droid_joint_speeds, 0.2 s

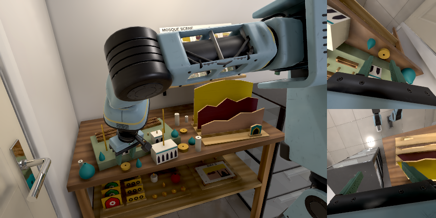R joints 100 38 -82 125 -86 97 -93, 341 -132 279, 0 0 -100, 0 100 0, 110. L joints 83 99 -113 102 -114 34 -136, 285 626 48, 31 14 -94, -44 90 -1, 46. Torso joints 506. Base. Camera -337 633 513, 88 -23 -41, -28 -96 -5

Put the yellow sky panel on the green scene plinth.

[-0.01, 0.00, -0.01, -0.02, -0.01, 0.00, -0.01, 0.00, 0.41, 0.16, 0.23, 0.56, -0.05, 0.92, 0.51, 0.58, 0.002, 0.000, 0.000, 0.00]
